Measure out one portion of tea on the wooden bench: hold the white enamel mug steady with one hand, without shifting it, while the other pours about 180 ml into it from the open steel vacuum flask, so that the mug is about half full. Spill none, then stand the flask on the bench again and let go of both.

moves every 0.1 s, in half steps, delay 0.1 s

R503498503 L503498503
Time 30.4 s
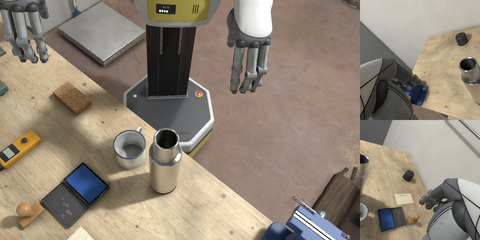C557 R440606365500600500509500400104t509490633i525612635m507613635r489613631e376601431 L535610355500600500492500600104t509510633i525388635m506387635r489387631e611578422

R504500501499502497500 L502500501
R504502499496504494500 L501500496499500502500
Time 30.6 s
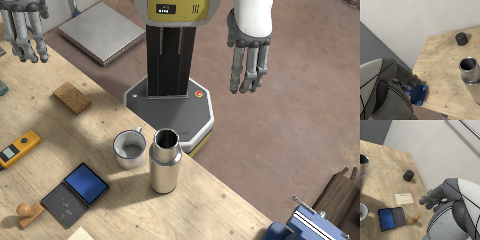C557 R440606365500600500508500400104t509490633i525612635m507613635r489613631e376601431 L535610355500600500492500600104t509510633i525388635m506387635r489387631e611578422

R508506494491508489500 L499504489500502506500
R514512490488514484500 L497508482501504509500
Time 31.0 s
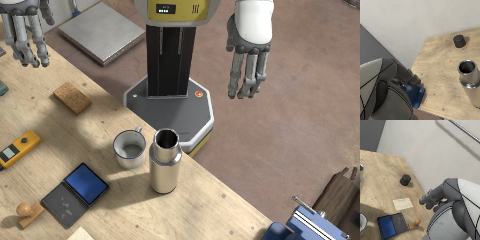C557 R442608363509599493500493400104t509490633i525612635m507613635r489613631e375602432 L534611352496600501493499600104t509510633i525388635m506387635r489387631e611580420

R518524483479520474500 L492520460504506520500
R520524483480522472500 L492522460504508520500
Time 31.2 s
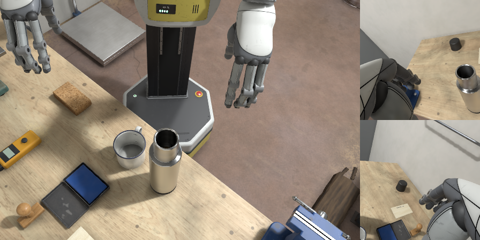C557 R445611360519597483490485402104t509490633i525612635m507613635r489613631e372605436 L532614346488599503497496600104t509510633i525388635m506387635r489387631e612585417

R521524482480522472500 L492524460503508522500
R523528482480520472500 L494526460503506524500
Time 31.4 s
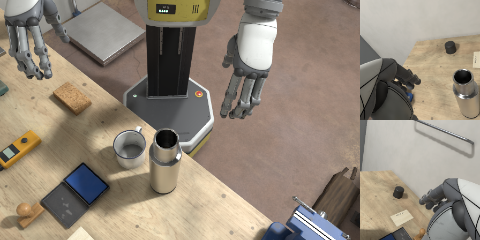C557 R447614357527593475481479404104t509490633i525612635m507613635r489613631e370606438 L531616342481598506500494600104t509510633i525388635m506387635r489387631e613588415

R523530482479518474500 L495526463503506524500
R523530482479518474500 L494528467503506522500
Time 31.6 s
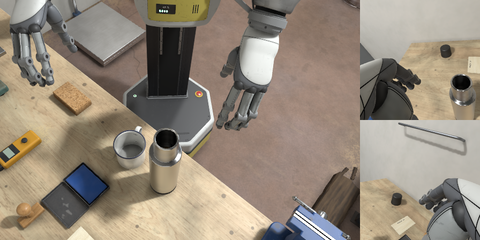C557 R449616355532589468474476406104t509490633i525612635m507613635r489613631e370607439 L530618339474596507502493600104t509510633i525388635m506387635r489387631e613590414

R523532480479520474500 L493530468503506522500
R525536481480518472500 L493532470503506524500e507538485
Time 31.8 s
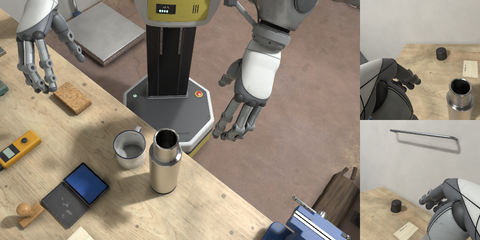C557 R451619353537583459466472410104t509490633i525612635m507613635r489613631e369608439 L529621335467594509505492600104t509510633i525388635m506387635r489387631e614595412

R528540480480518472500 L497532472503504524500
R528544478479516474500 L498532474501504523500
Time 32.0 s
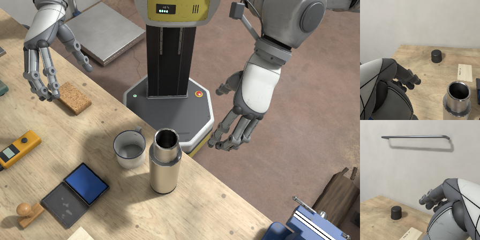C557 R454623350543576451457469415104t509490633i525612635m507613635r489613631e369610439 L527625332460591511508491599104t509510633i525388635m506387635r489387631e615598411

R531552474477516474500 L497534476501506523500
R534562473476514471500 L497536476501506523500
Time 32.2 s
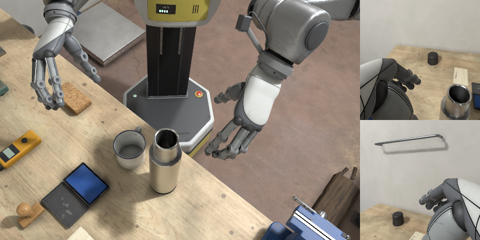C557 R456627347546568443450467420104t509490633i525612635m507613635r489613631e369612436 L527628329453587512510491599104t509510633i525388635m506387635r489387631e616602410

R538576473479508474500 L499538479503504522500
R538590473485498481500e515564452 L500538481503504522500
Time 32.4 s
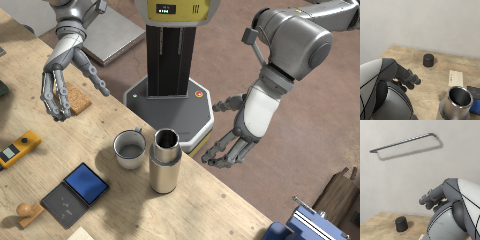C557 R460634343550558435443466425104t509490633i525612635m507613635r489613631e370617431 L526632326446583514513492599104t509510633i525388635m506387635r489387631e617608408

R533590477497486491500 L499538485503504524500
R523578487508474502500 L499540485501504523500
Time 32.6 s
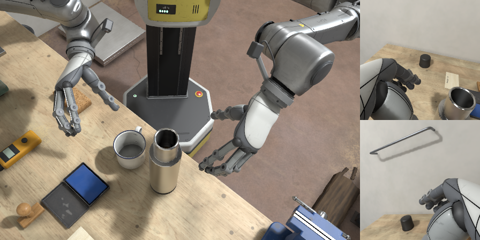C557 R464644340555552434442467425104t509490633i525612635m507613635r489613631e372624427 L525636324440579516515491598104t509510633i525388635m506387635r489387631e618612407

R512564495515470511500 L499542489501504523500
R504548501518470516500 L499542489501504523500
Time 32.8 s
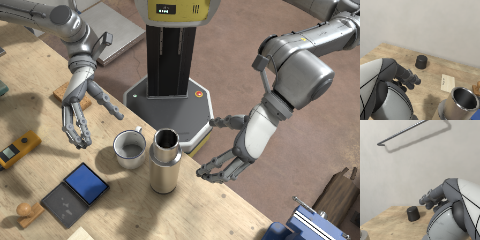C557 R467652339560556442451469419104t509490633i525612635m507613635r489613631e371627426 L525640322434573518518492598104t509510633i525388635m506387635r489387631e619618407

R501538503520470517500 L501542492501504523500
R501530503520470517500 L501544492501504523500
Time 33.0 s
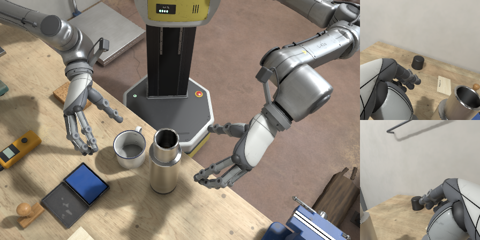C557 R467657340562563452461472412104t509490633i525612635m507613635r489613631e370627428 L524644321429567519520493598104t509510633i525388635m506387635r489387631e620624406

R499524504521472519500 L502546494501504523500
R498520506521472519500 L501548496501504523500
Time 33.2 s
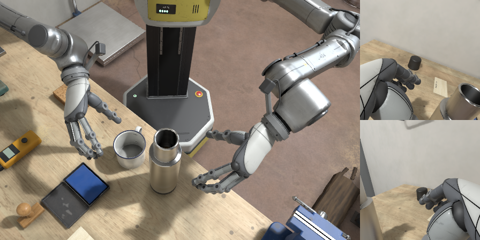C557 R467661340562569464472476407104t509490633i525612635m507613635r489613631e370625429 L524649320424561520522495597104t509510633i525388635m506387635r489387631e621630406

R498516506522474518500 L503546499501504523500e500564500
R498516506522474518500 L502544501501502523500e499562502
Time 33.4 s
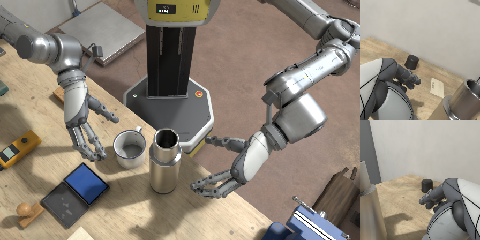C557 R467664341560576475483482403104t509490633i525612635m507613635r489613631e370623429 L524653320419555522524496597104t509510633i525388635m506387635r489387631e622636406

R498516506522474518500 L504538501500502519500e499556504
R499514508520476517500 L504532501499502515500e495550503
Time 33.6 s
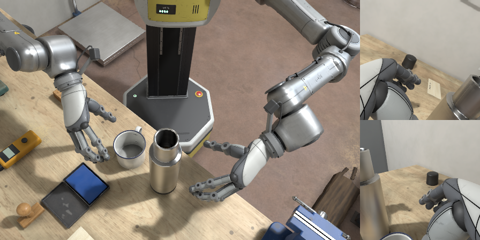C557 R467667342557581487492489401104t509490633i525612635m507613635r489613631e371622428 L524658319415548523525498597104t509510633i525388635m506387635r489387631e622642407

R499510508517480514500 L501524503499502510500e492540499
R500506506510486509500 L501514504499502508500e494526500
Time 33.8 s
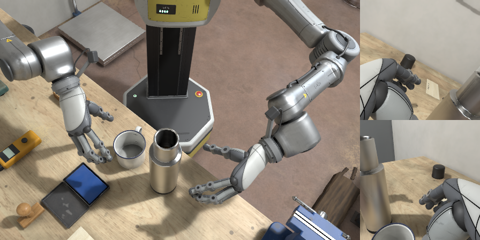C557 R466668343552585497501496400104t509490633i525612635m507613635r489613631e372622426 L524661319413544523526499597104t509510633i525388635m506387635r489387631e622647407

R501502504505492504500 L501504504e496514501
hold
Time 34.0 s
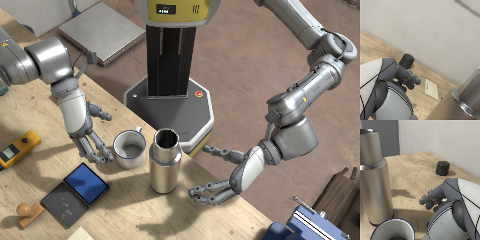C557 R466669343550587502505499400104t509490633i525612635m507613635r489613631e373622425 L524662319412542524526500596104t509510633i525388635m506387635r489387631e622650407

R501498503502500501500 L501498503
hold
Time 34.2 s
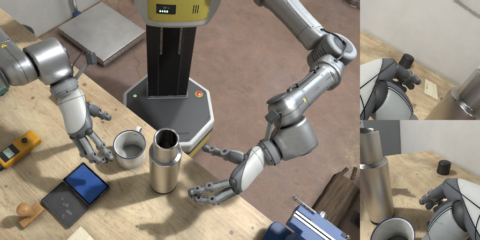C557 R466669344550587503506500400104t509490633i525612635m507613635r489613631e373622425 L524662320412542524526500596104t509510633i525388635m506387635r489387631e622651407

hold
hold
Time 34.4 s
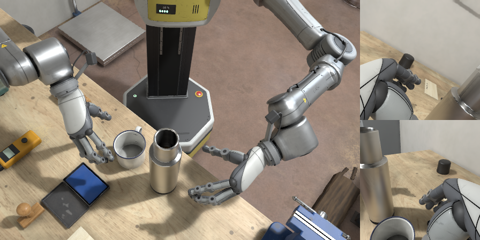C557 R466669344550587503506500400104t509490633i525612635m507613635r489613631e373622425 L524662319412542524526500596104t509510633i525388635m506387635r489387631e622651407

hold
L501496504
R503496505 L503496505
L503496505
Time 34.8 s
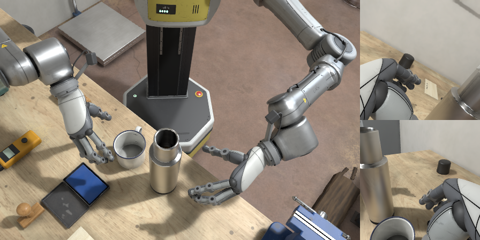C557 R466669344550587503506500400104t509490633i525612635m507613635r489613631e373622425 L524662319412542524526500596104t509510633i525388635m506387635r489387631e622651407

hold
hold
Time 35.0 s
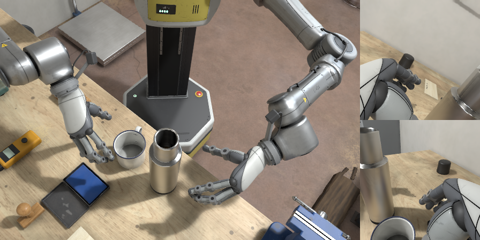C557 R466669344550587503506500400104t509490633i525612635m507613635r489613631e373622425 L524662320412542524526500596104t509510633i525388635m506387635r489387631e622650408

hold
R506502506 L493498508t500497501i500503501m500503500r500504500
R512510508 L481500515t501495501i500505501m500505500r500505500
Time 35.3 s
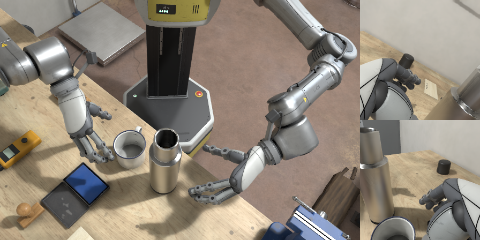C557 R466669344550587503506500400104t509490633i525612635m507613635r489613631e373622425 L524662320412542524526500596104t509510633i525388635m506387635r489387631e622650408

R520528509 L458512520
R527544507e517512474 L438526522t500499500i500499500m500501500r500502500
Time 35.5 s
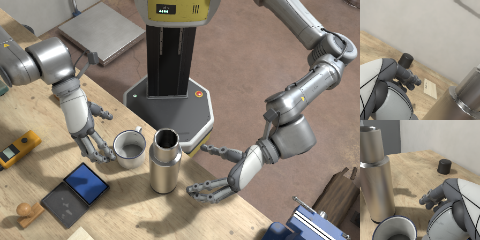C557 R467670344550587503506500400104t509490633i525612635m507613635r489613631e373623424 L522662321412542524526500596101t509507634i525391636m506390635r489390631e622650408

R534556505 L425536524t500493501i500502501m500502500
R535556503 L425536524t500500499i500501500m500501500
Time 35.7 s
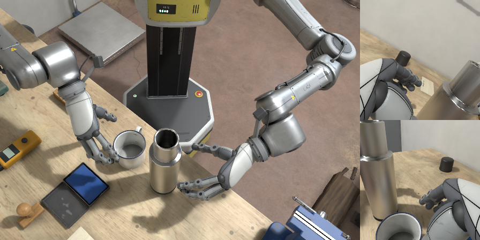C557 R470675345550587503506500400104t509490633i525612635m507613635r489613631e374624422 L516665323413542524526500596098t509505634i525392636m506392635r489392631e620651407

R530550504 L436530521t500497500e471502484
R526538504 L445522520t499491501i500504500m500503500e473498485
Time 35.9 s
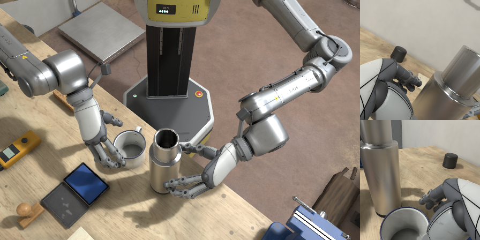C557 R474682345550587504506501400104t509490633i525612635m507613635r489613631e377627418 L506670325413542524526500596093t510502634i525395637m506393635r489392631e616651404

R520526504 L462514515t500502500i500497498m500499500e478500489
R513518504 L475512513i500495497m500499500e484506493
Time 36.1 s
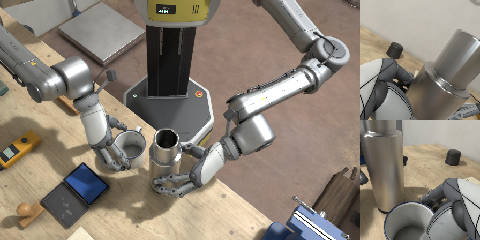C557 R476686345550587504506501400104t509490633i525612635m507613635r489613631e378628417 L501672327413542524526500596086t511498635i524398638m506394635r489392631e614650403

R507508504 L487506508i501492497e487504494
Li501495496
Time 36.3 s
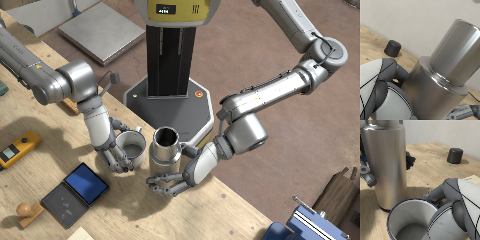C557 R477687345550587503506500400104t509490633i525612635m507613635r489613631e378629416 L499673327413542524526500596092t510502634i524395637m506393635r489392631e614650403

R503498503 Li500498499
Li500501501
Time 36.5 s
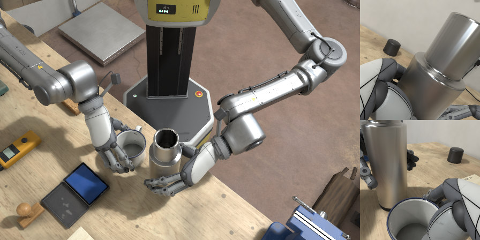C557 R477688345550587503506500400104t509490633i525613635m507613635r489613631e378629416 L498673328413542524526500596096t510504634i525392635m506393635r489392631e613650402

hold
hold
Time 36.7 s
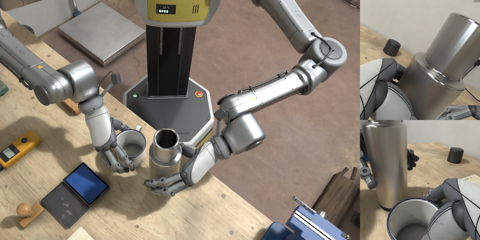C557 R477688345550587503506500400104t509490633i525613635m507613635r489613631e379629416 L498673327412542524526500596097t510504634i525391635m506393635r489392631e613650402

Rt500503501i500497501m500496500r500497500 Lt500498500i500505500m500504500r500504500
Rt501507501i500493501m500493500r500493500 Lt501496500m500505500r500505500
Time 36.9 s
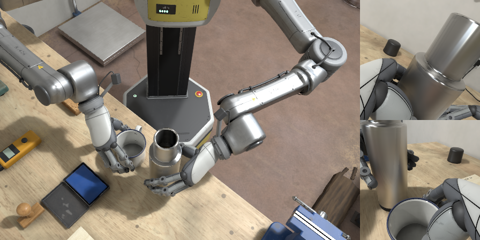C557 R477688345550587503506500400104t509490633i525613635m507613635r489613631e379629416 L498673327412542524526500596096t510505634i525392636m506393635r489392631e613650402

Rt501509500i500490500m500490500r500490500 Li500504500m500505500r500505500
Rt502510500i500490500m500490500r500490500 Lt501497500i500504500m500505500r500505500
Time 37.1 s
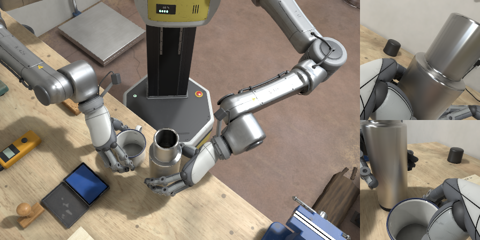C557 R477688345550587503506500400099t509493634i525609636m506609635r489610631e379629416 L498673327412542524526500596090t510502634i525397636m506396635r489395631e613650402

Rt502509499i500491499m500490500r500490500 Lt501496500i500505500m500505500r500505500
Rt501504500i500496500m500495500r500495500 Li500504500m500505500r500505500
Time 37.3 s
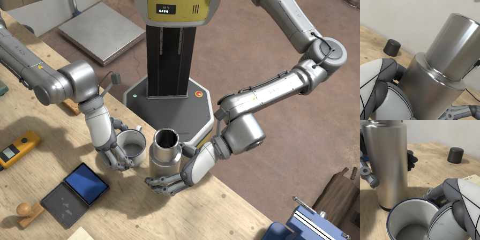C557 R477688345550587503506500400085t510500634i525601636m506602635r489603631e379629416 L498673327412542524526500596086t510500634i525398636m506399635r489398631e613650402

Rt500499500i500496500m500496500r500496500 Lt501497500i500504500m500505500r500505500
Rt501517501i500492501m500497500r500496500 Lt501497500i500504500m500505500r500505500
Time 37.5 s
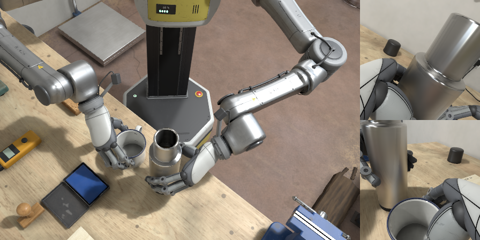C557 R477688345550587503506500400078t511503633i525598635m506597635r489597631e379629416 L498673327412542524526500596080t511497634i525402636m506402635r489402631e613650402

Rt502533497i499484500m500492499 Lt501496500i500504500m500505500r500505500
Rt503540495i499481499m500491499 Li500504500m500505500r500505500
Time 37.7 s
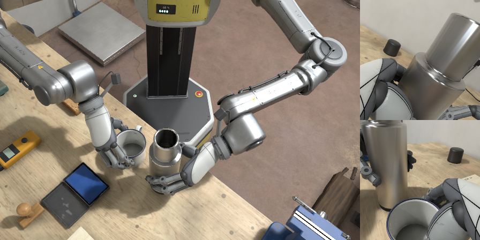C557 R477688345550587503506500400075t511505634i525597636m506596635r489595631e379629416 L498673327412542524526500596074t511495634i525405636m506406635r489406631e613650402

Rt502535495m500490499 Lt501496500i500504500m500505500r499500500
Rt502531496i498481499m500489499r500498500 Lt501496500i500505500m500505500r500499500
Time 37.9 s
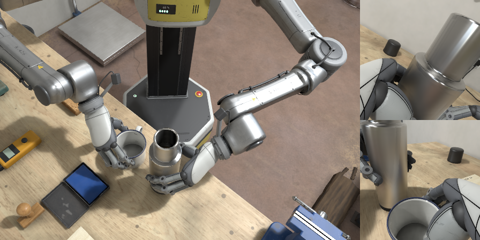C557 R477688345550587503506500400073t511507634i525597635m507597635r489594631e379629416 L498673327412542524526500596069t511493634i525407636m506409635r489407631e613650402

Rt501526497i498483500m500490499 Lt501496500i500505500m500499500r500499500
Rt501521498i499486500m500493499 Lt501496500i500505500m500499500
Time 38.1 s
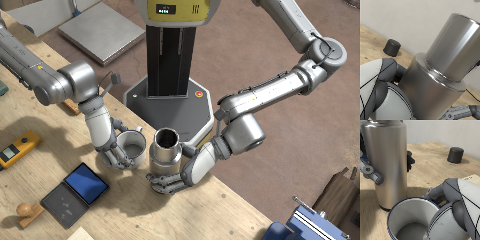C557 R477688345550587503506500400073t511507634i525597635m507597635r489593631e379629416 L498673327412542524526500596065t512491634i525410636m506410635r488406631e613650402

Rt500517499i499489500m500494500 Lt501496500i500505500
Rt500514500i499491500m500496500 Lt500501500i500505500
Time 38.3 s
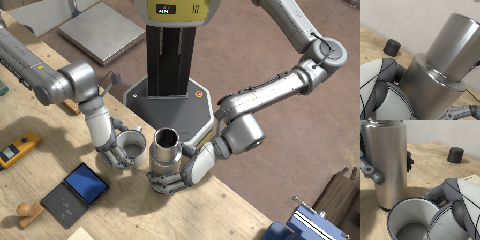C557 R477688345550587503506500400074t511506634i525597635m507596635r489592631e379629416 L498673327412542524526500596062t512489634i525413636m506409635r489406631e613650402

Rt500511500i499493500 Lt501484499i499508499m500505499r500502500
Rt500511500 Lt503465493i499517497m500510498r500505500
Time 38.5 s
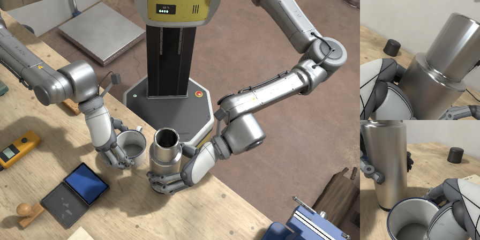C557 R477688345550587503506500400075t511506634i525597635m507597635r489592631e379629416 L498673327412542524526500596062t512489634i525414636m506409635r489406631e613650402

Rt500514500i499492501m500495500 Lt505452486i498524494m500514497r500507500
Rt500515500i499491501 Lt504454487r500507500
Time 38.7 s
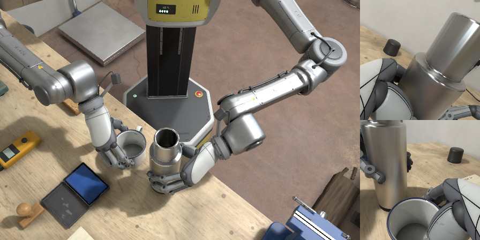C557 R477688345550587503506500400075t511506634i525597635m507597635r489592631e379629416 L498673327413542524526500596057t513486634i525416635m506411635r489407631e613650402

Rt500516500 Lt504455486i498525495m500515497r500508500
Rt500519499i499488500m500494499 Lt504456486
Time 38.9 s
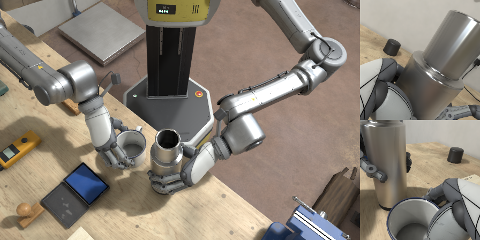C557 R477688345550587503506500400075t511506634i525597636m507596635r489592631e379629416 L498674327413542524526500596052t513483633i524418634m507413635r489407631e613650402

Rt501522499i499486500m500493500 Lt504456486
Rt501524498m500492499 Lt504456486m499514497r500508499
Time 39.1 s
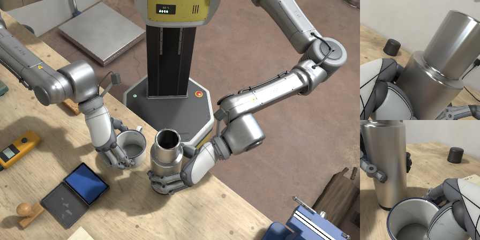C557 R477688345550587503506500400075t511506634i525597636m507596635r489592631e379629416 L498674327412542524526500596052t513483633i524418634m507413635r489408631e613650402

Rt501523499 Lt504455486
Rt500522499i499487500 Lt504455486
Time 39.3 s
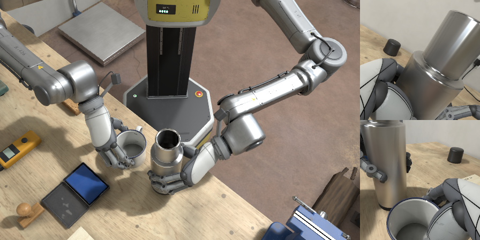C557 R477688345550587503506500400074t511506634i525597636m507596635r489592631e379629416 L498674327412542524526500596052t513483633i524418634m507414635r488408631e613651402

Rt500520499i499488500m500494500 L503494505t503455486
R501498503t500519499i499489500 L501488504t503455486r501508500
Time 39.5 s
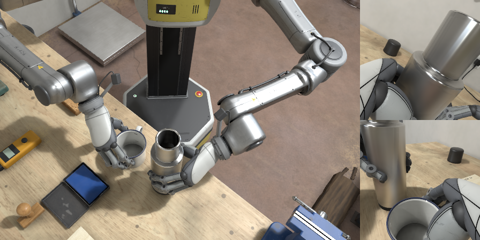C557 R477688345550587503506500400074t511506634i525597636m507596635r489592631e379629416 L499674327412542524526500596052t513483633i524418634m507414635r488408631e613651402

Rt500519499 L501480504t503455486
Rt500519499 L501462504t503455486
